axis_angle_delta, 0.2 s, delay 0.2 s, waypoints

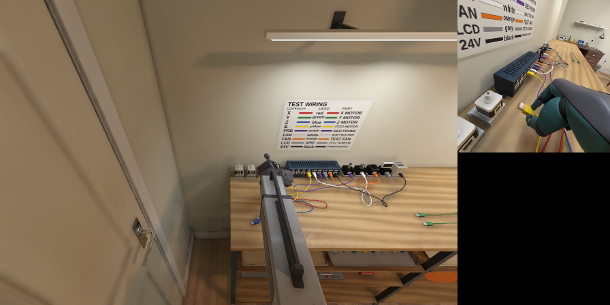R 650 -335 918, 41 -12 -90, -28 -96 0, 0, tips 14 39 122, 16 61 122, 7 33 70, -8 29 64, -17 31 57. Base. Camera 35 145 1704, 74 -23 -64, -30 -95 0

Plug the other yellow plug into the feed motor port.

position: 2.6 0.5 -2.2; rotation: 0.05 -0.11 0.99 5.5; gripper: 0.1; thumb: 0.5 1.5 -0.6; index: 0.1 -1.3 -0.4; middle: 0.0 0.0 0.0; ring: 0.0 0.0 -0.1; little: 0.1 0.0 0.2
base: 0.0 0.0 0.0
